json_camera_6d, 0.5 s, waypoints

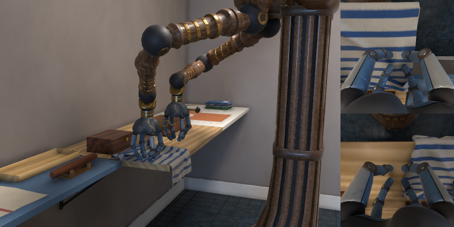R 32 117 2056, -1 99 16, -91 5 -40, 41, tips 0 -30 179, 30 0 179, 0 30 179, -30 0 179. L -104 191 1829, -1 99 16, 41 15 -90, 40, tips 0 30 179, 30 0 179, -1 -30 179, -30 0 179. Base. Camera 494, 1 -99 -16
{"right": {"position": [0.032, 0.117, 2.056], "rotation": [0.407, 0.149, -0.901, -0.913, 0.053, -0.404], "gripper": 0.041, "thumb": [0.000, -0.030, 0.179], "index": [0.030, 0.000, 0.179], "middle": [0.000, 0.030, 0.179], "ring": [-0.030, 0.000, 0.179]}, "left": {"position": [-0.104, 0.191, 1.829], "rotation": [0.912, -0.052, 0.408, 0.411, 0.149, -0.900], "gripper": 0.040, "thumb": [0.000, 0.030, 0.179], "index": [0.030, 0.000, 0.179], "middle": [-0.001, -0.030, 0.179], "ring": [-0.030, 0.000, 0.179]}, "base": [0.000, 0.000, 0.000]}

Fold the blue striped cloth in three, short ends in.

{"right": {"position": [-0.019, 0.095, 2.056], "rotation": [0.401, 0.160, -0.902, -0.916, 0.044, -0.400], "gripper": 0.041, "thumb": [0.000, -0.030, 0.179], "index": [0.030, 0.000, 0.179], "middle": [0.000, 0.031, 0.179], "ring": [-0.031, 0.000, 0.179]}, "left": {"position": [-0.136, 0.155, 1.831], "rotation": [0.913, -0.048, 0.404, 0.406, 0.156, -0.900], "gripper": 0.041, "thumb": [0.000, 0.030, 0.180], "index": [0.030, 0.000, 0.180], "middle": [0.000, -0.030, 0.179], "ring": [-0.030, 0.001, 0.179]}, "base": [0.000, 0.000, 0.000]}
